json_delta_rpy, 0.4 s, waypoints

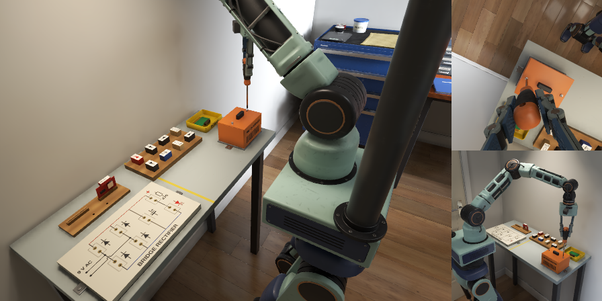R 423 -364 270, 1 0 -100, -67 75 -1, 32. Base. Camera -75 551 655, 45 -67 -59, -85 -53 -4

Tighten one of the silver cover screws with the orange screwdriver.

{"arm": {"position": {"x": -0.1, "y": 0.1, "z": 1.2}, "rotation": {"roll": -0.3, "pitch": 0.5, "yaw": 51.6}, "grip": 0.16}, "base": {"forward": -0.1, "left": -0.1, "turn_left": 0.0}}
